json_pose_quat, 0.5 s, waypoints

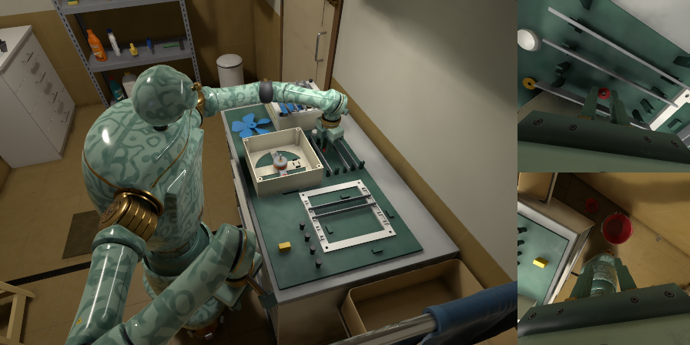R 391 -339 995, 0 0 -100, -41 -91 0, 38. L 599 299 879, 0 0 -100, 59 -81 0, 21. Base. Camera 488 -575 1659, -12 67 -73, 99 14 -4
{"right": {"position": [0.391, -0.339, 0.995], "rotation": [0.002, 0.978, -0.207, 0.002], "gripper": 0.038}, "left": {"position": [0.599, 0.299, 0.879], "rotation": [0.000, 0.950, 0.312, 0.000], "gripper": 0.021}, "base": [0.000, 0.000, 0.000]}

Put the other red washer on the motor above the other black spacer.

{"left": {"position": [0.507, 0.287, 0.951], "rotation": [-0.001, 0.976, 0.217, 0.000], "gripper": 0.017}}
